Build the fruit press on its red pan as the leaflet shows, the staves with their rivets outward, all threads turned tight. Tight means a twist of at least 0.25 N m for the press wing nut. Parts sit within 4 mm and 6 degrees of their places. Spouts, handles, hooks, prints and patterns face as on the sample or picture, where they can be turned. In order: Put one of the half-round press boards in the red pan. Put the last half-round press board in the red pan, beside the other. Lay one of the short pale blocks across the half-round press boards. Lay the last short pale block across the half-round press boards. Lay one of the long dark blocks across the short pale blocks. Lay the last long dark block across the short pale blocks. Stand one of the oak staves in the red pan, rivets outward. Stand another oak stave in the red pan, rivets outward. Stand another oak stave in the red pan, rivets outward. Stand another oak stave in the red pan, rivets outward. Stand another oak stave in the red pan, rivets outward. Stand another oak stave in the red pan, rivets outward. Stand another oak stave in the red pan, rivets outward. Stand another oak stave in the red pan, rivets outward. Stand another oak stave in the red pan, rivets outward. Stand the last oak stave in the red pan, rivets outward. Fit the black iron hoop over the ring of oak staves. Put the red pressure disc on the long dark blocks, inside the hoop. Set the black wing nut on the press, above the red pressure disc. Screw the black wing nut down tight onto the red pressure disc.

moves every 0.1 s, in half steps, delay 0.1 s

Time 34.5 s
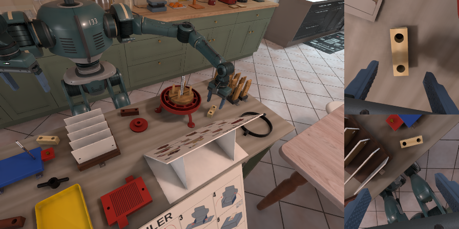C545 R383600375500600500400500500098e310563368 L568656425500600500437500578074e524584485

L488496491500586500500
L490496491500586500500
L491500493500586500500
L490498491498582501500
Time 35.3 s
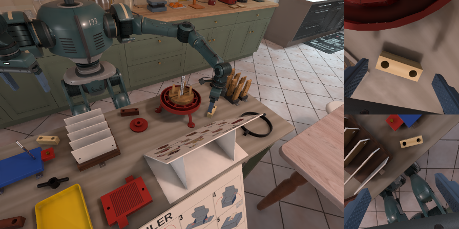C545 R382600375500600500400500500098e310563368 L564655422500600500545500589098e524583484

L498514501
L500506500
hold
hold
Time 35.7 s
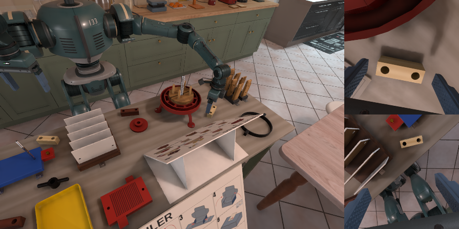C545 R383600375500600500400500500098e310563368 L563657422500600500553500585098e524584484

L501516497e500500489
L503534497500498500500
L503542497
L502538499500498500460
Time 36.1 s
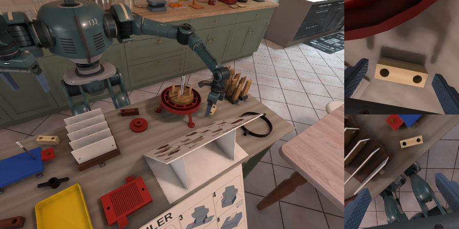C545 R382600375500600500400500500098e310563368 L564662422500600500552500585098e524585482

L500522500500500500460
L500508500500500500460
L500500500500500500460
L500500500500500500490
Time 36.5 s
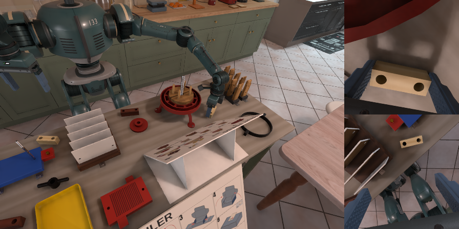C545 R382600375500600500400500500098e310563368 L564666421500600500552500586079e523587481

L500500500500500500490
L500496500500500500490
L500480500
L497460499
L492432496500496500500
L481412494500490500500
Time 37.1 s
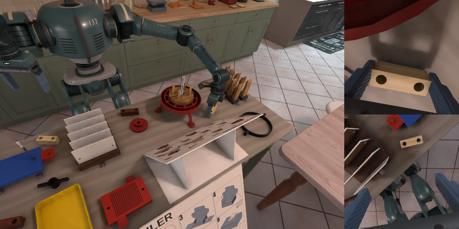C545 R383600375500600500400500500098e310563368 L564662421500600500552500586079e524586482

L464404490500482500500e505458526
L450406484501474502500e500460523
L440410481501468502500e500464517
L437414480501468502500e498472513
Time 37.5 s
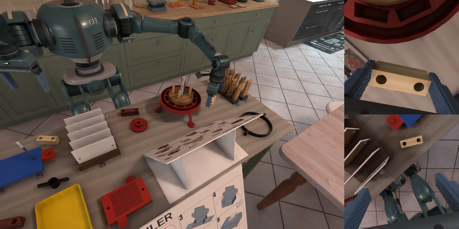C545 R383600375500600500400500500098e310563368 L557642420500600500540500591079e524578487

L435412479501468502500e497470510
L436414481501466502500e497470503
L435412479501466502500
L435414479501468502500
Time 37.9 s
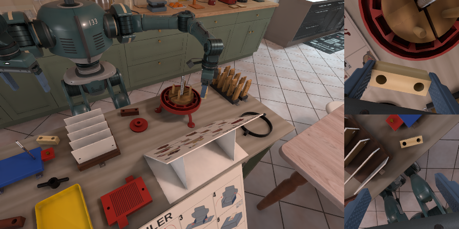C545 R383600375500600500400500500098e310563368 L544624416500600500517500599079e524571489

L436416481501468502500
L432420482503466501500
L424442485503460501500
L416470486500456500500e495478491
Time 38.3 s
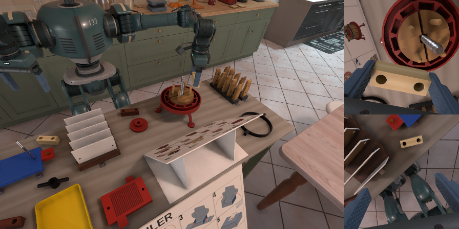C545 R383600375500600500400500500098e310563368 L530606413500600500493500600079e523566487

L420502497500458500500
L431528508501462502500
L453548523501466502500
L474558535501472502500
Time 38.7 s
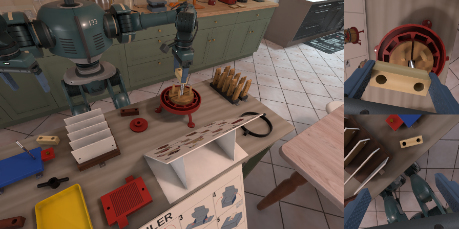C545 R382600375500600500400500500098e310563368 L513605412500600500464500593079e523563486

L491554529501482502500
L499544515500490500500
L502524506
hold
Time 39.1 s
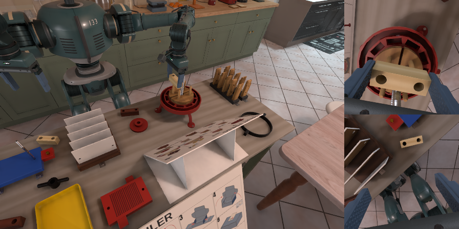C545 R383600375500600500400500500098e310563368 L510616418500600499451500587079e524568492

L500500500
hold
L502502499
L508510504501498497500
L512520509
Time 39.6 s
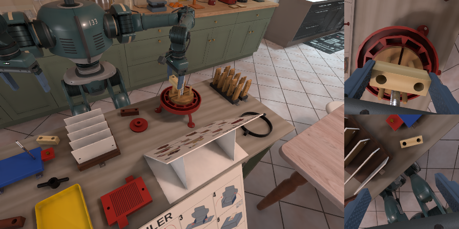C545 R383600375500600500400500500098e310563368 L510617418500600500450500587079e524569492

L509524507499498498500
L506526504
L503532501
L500540500e501504502
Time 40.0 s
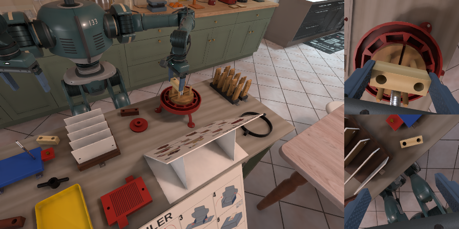C545 R383600375500600500400500500098e310563368 L512622419501600499449501586079e524570494

L500546500
L502546499
L500540500
L500528500
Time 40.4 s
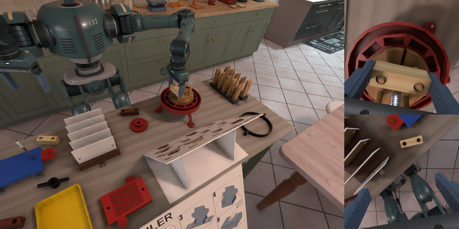C545 R383600375500600500400500500098e310563368 L512631419501600500449501586079e524572494

L500514500
hold
hold
L500502500502500499515
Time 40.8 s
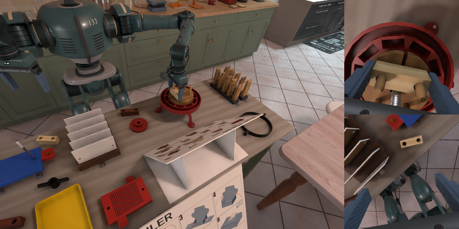C545 R382600375500600500400500500098e310563368 L512635419501600499449501586079e524573493

hold
L500502500
hold
R500504500 L500498500
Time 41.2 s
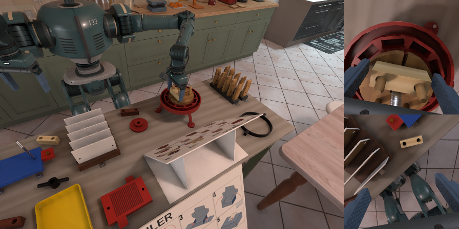C545 R382600375500600500400500500098e310563368 L512635419501600500449501586094e524573493

R494520496 L500482500
R488544491 L501462502498498501516
R483574487 L500436506498492501500
R479598484 L501418515500486500500
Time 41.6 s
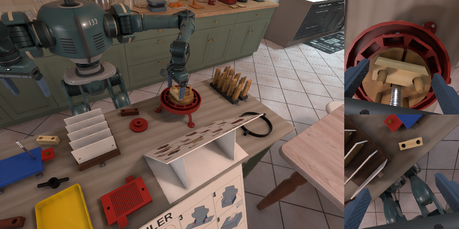C545 R381606374500600500400500500098e308565369 L512630419501600499448501585099e524572494

R476610481 L503408526500476500500
R474612482498500501500 L504410541501466502500
R472612482 L508420557501450502500e492486548
R472612482 L509434567501440502500e489490557
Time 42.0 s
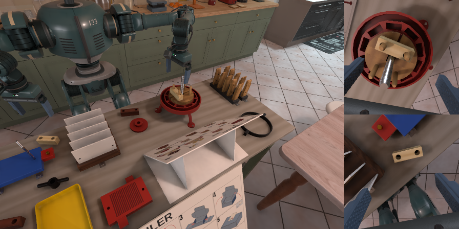C545 R376630370500600500400500500098e302575371 L513611426501600499432501573110e523569499

R474610482 L509452571503436501500e489504557
R477602483 L508468569503440503500
R483582487e495516504 L507480555503452501500
R491556493e500510500 L505486537501466502500
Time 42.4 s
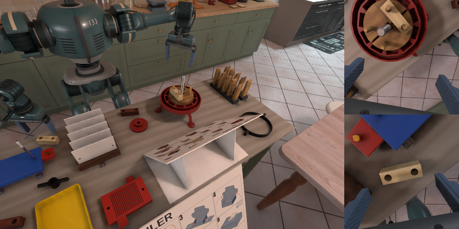C545 R371652366500600500400500500098e298582374 L515601441500600500407500536110e521570511

R497528497e503500497 L502492518
Re502500499 L500498506500494500500
L500500500
hold
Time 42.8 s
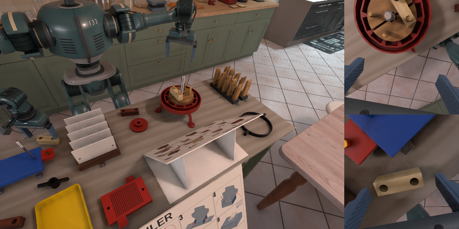C545 R371657366500600500400500500098e298582374 L516600444500600499403500525110e520571515

hold
hold
R505516496
R510532492
R508542493
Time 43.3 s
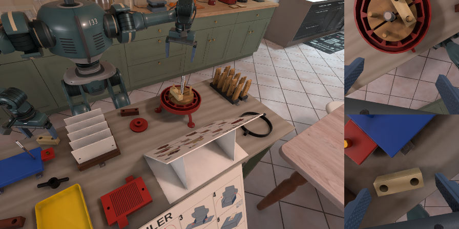C545 R371658366500600500400500500098e299583374 L516600444500600500403500525110e520571515

R504538499500500500460
R500524500498500501460
R500508500500500500460
R500500500500500500460
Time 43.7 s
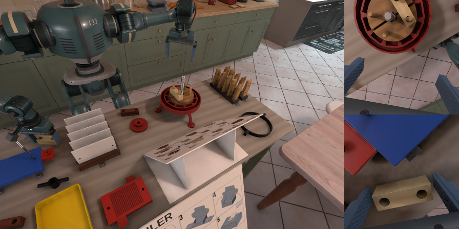C545 R372666365500600500400500501086e302585372 L516600444500600500403500525110e520571515

R500500500500500500490
R500500500500500500490
R500496500500500500490
R500480500
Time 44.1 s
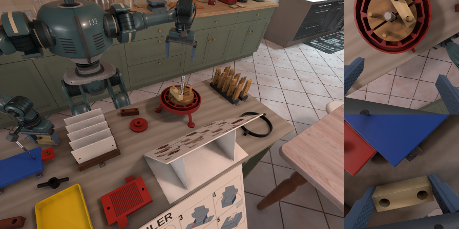C545 R372666365500600500400500501079e302585372 L516600444500600500403500525110e520571515

R502458499
R509430501500498500500
R516410503500492500500
R531400504500486500500
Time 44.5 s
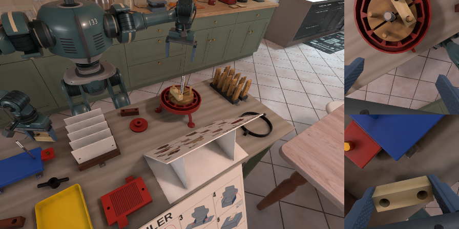C545 R373657365500600500400500500079e300583373 L516600444500600500403500525110e520571515

R544400505500480500500e530466478 Le500500500
R558406507502474499500e550462469
R569414509502468499500
R583430511500462500500
